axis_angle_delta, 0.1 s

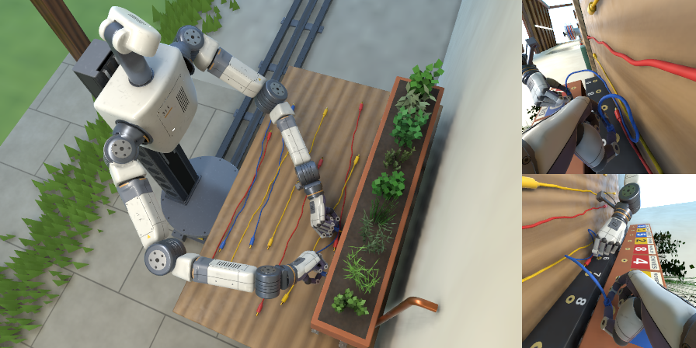R 748 -289 131, 71 2 -70, -3 100 0, 2, tips 16 34 106, 20 58 109, 6 45 62, -10 43 56, -22 42 50. L 737 -115 39, 88 -9 -47, 11 99 0, 2, tips 20 -33 107, 19 -57 108, 7 -45 62, -10 -43 56, -22 -42 51. Base. Camera 799 -553 1422, -26 35 -90, 91 40 -10

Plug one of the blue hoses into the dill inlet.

right position: 0.2 0.1 0.0; rotation: 0.93 -0.35 -0.12 0.1; gripper: 0.0; thumb: 0.2 1.2 -0.7; index: 0.1 -1.2 -0.7; middle: 0.0 0.0 0.0; ring: 0.0 0.0 0.0; little: 0.0 0.0 0.0
left position: 0.3 0.1 0.0; rotation: 0.33 -0.25 -0.91 0.1; gripper: 0.0; thumb: 0.1 -1.1 -0.5; index: 0.2 1.1 -0.6; middle: 0.0 0.0 0.0; ring: 0.0 0.0 0.0; little: 0.0 0.0 0.0
base: 0.0 0.0 0.0
